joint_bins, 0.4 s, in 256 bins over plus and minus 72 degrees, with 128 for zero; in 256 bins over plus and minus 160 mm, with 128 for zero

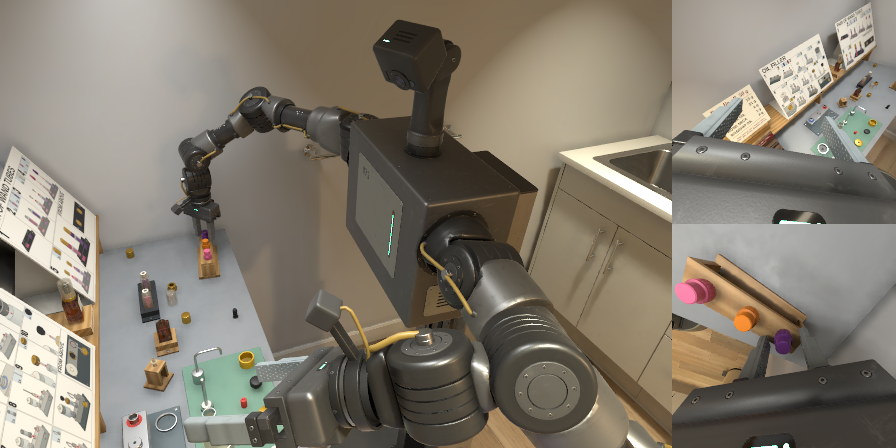R joints 85 65 -120 73 -56 8 -125, 453 -614 77, 0 0 -100, 71 -70 0, 42. L joints 13 84 38 128 -68 15 -94, 453 410 558, 77 -49 -42, -63 -69 -36, 110. Torso joints 851. Base. Camera 464 736 978, -27 -79 -55, -95 30 3

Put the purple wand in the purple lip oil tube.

128 128 128 128 128 128 128 4 128 128 128 128 128 128 128 255 128 128 128 128
